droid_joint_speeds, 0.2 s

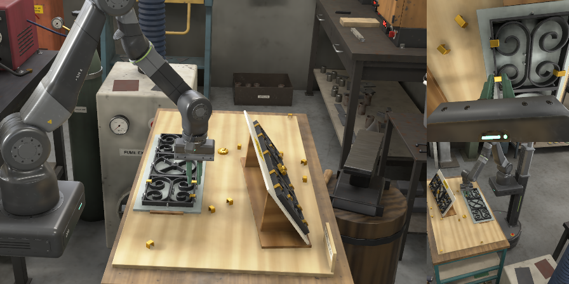R joints -28 41 98 0 40 -63, 483 147 47, 0 0 -100, -100 -1 0, 15. Torso joints 501. Base. Camera 577 -1251 858, -3 90 -44, 100 4 3

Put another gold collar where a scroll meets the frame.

[0.00, 0.01, 0.00, 0.00, -0.01, -0.01, 0.94, 0.000, 0.000, 0.000, 0.00]
